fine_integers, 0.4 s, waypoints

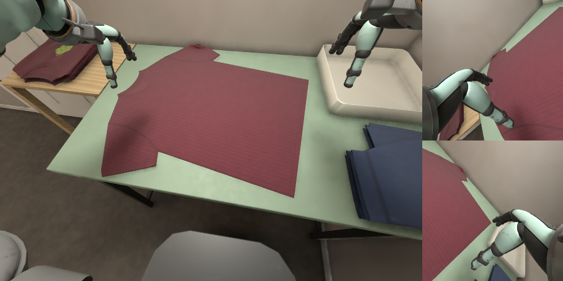R 510 -176 272, -1 0 -100, 100 0 -1, 81, tips 13 -10 103, 18 89 104, 3 90 105. L 498 273 236, -1 0 -100, -100 0 1, 81, tips 13 10 103, 18 -89 104, 3 -90 105. Base. Camera 194 15 474, 51 11 -85, 15 -99 -3
51010,-17620,27210,-22177,-22175,144,8060,1259,-1031,10331,1785,8898,10428,338,8962,10529,49819,27298,23562,22166,-22142,-77,8060,1274,1031,10332,1779,-8904,10426,346,-8954,10524,0,0,0

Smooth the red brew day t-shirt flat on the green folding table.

49795,-17889,27753,-22223,-22223,-14,8060,1258,-1031,10331,1785,8896,10429,337,8960,10529,48600,27032,24137,22232,-22212,24,8060,1274,1031,10332,1779,-8904,10426,346,-8954,10524,-6478,-149,-687
